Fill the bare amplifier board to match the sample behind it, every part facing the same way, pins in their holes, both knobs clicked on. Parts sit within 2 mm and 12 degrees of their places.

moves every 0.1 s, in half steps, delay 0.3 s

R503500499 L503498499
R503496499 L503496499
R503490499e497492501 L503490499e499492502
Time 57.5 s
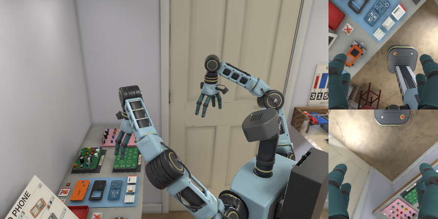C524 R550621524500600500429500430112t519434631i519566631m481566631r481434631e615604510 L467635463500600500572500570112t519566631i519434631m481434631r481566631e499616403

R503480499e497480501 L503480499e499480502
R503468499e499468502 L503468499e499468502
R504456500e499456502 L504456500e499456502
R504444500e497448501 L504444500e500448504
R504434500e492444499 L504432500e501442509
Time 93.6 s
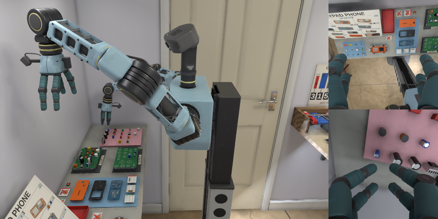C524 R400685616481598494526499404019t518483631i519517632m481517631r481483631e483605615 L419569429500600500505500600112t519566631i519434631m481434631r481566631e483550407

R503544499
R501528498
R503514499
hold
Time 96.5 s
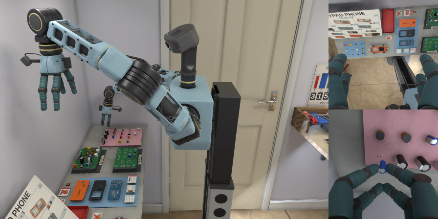C524 R404685612480598501495500400008t518487630i519511631m481506630r481494630e486603617 L419569429500600500504500600112t519566631i519434631m481434631r481566631e483550407

R583500434500622500500
R584498433500622500500
R586498431500622500500e501498498
R588498428500622500500e493494495
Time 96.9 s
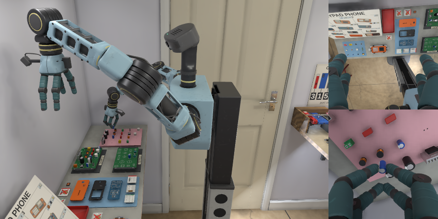C524 R414685604483598511444500417008t518487630i519511631m481506630r481494630e491601620 L419569429500600500504500600112t519566631i519434631m481434631r481566631e483550407

R588500426499622497500
R589500424499622497500
R590500422499624497500
R591500420499624497500
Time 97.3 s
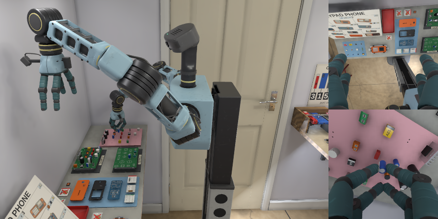C524 R427685594493598519405499468008t518487630i519511631m481506630r481494630e491600620 L419569429500600500504500600112t519566631i519434631m481434631r481566631e483550407

R590500416499624497500
R589500413499622497500e485506494
R587502413499622497500e485506494
R582510415499618497500e486506492
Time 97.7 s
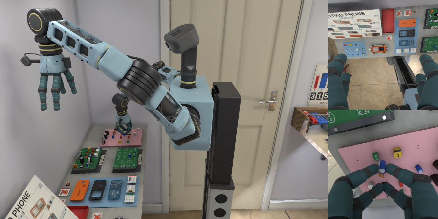C524 R441685582506598518405499533008t518487630i519511631m481506630r481494630e490601619 L419569429500600500505500600112t519566631i519434631m481434631r481566631e483550407

R574520420499610497500
R558530437499586497500
R539536458499560497500
R522532477499534497500
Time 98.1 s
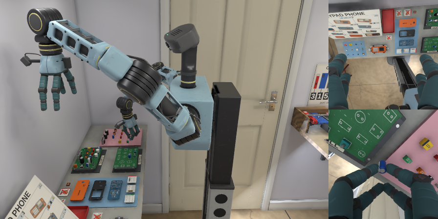C524 R454685568515598511443499583008t518487630i519511631m481506630r481494630e488602618 L419569428500600500504500600112t519566631i519434631m481434631r481566631e483550407

R511524489
hold
hold
hold
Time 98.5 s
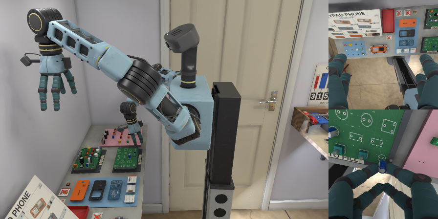C524 R460691561520598505474500596008t518487630i519511631m481506630r481494630e486605617 L419569429500600500504500600112t519566631i519434631m481434631r481566631e483550407

R503500499499500502500
hold
hold
hold
